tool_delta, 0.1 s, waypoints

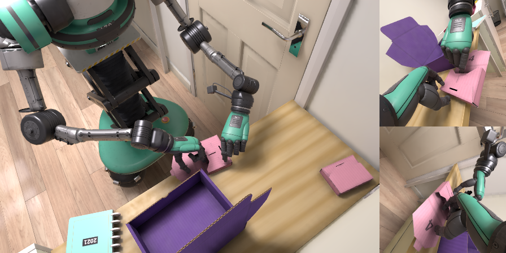R -50 777 371, 27 87 -40, 83 0 56, 28, tips 13 18 124, 14 78 125, 6 44 73, -10 41 65, -21 39 59. L 55 763 399, -7 94 -33, 33 33 88, 17, tips 15 -25 124, 15 -71 126, 6 -43 75, -9 -40 66, -22 -39 59. Base. Camera 792, -7 83 55, 100 9 0

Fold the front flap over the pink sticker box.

R504499508501501499499t502501500i502499500m500500500r500500500l500500500 L497506505499500501497t500500500i500508498m500500500r500500499l501501500 B500500500
